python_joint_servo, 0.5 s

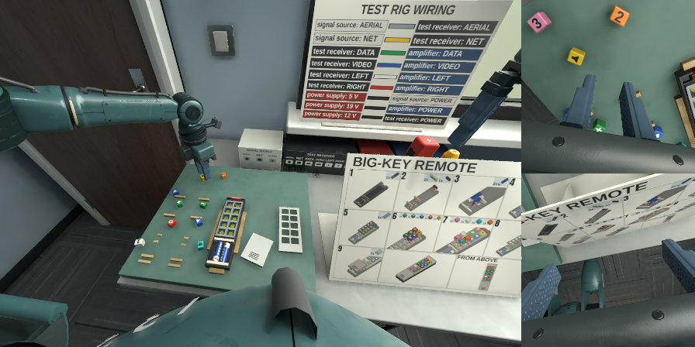R joints 126 63 -93 106 -65 113 -133, 379 -307 346, 1 1 -100, 0 -100 -1, 110. L joints 102 40 -116 86 101 -73 2, 522 236 91, 0 0 -100, -65 -76 0, 27. Torso joints 323. Base. Camera 111 10 496, 72 9 -68, 12 -99 0
right.servo_j([2.191, 1.103, -1.615, 1.844, -1.141, 1.964, -2.317])
right.gripper.move(0.110)
left.servo_j([1.784, 0.696, -2.021, 1.494, 1.767, -1.282, 0.029])
left.gripper.move(0.027)
torso.move(0.323)
base.move(0.000, 0.000, 0.000)

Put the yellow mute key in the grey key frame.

right.servo_j([2.192, 1.102, -1.615, 1.843, -1.140, 1.965, -2.317])
left.servo_j([1.717, 0.653, -2.011, 1.288, 1.780, -1.275, -0.311])
